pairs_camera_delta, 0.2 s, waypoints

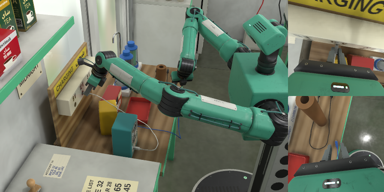R 191 -64 1881, -10 42 90, 98 -9 15, 29. L -260 -19 1559, -48 65 59, 21 -57 80, 11. Base. Camera 1148, 1 -81 -59

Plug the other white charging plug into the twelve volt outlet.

R: position x=-1 y=+0 z=+1 rotation rx=-0.2 ry=-0.4 rz=-0.4 | L: position x=-5 y=+0 z=+0 rotation rx=+0.3 ry=-0.4 rz=-0.1 grip=-11 | base forward=+1 left=+1 turn_left=+0.0
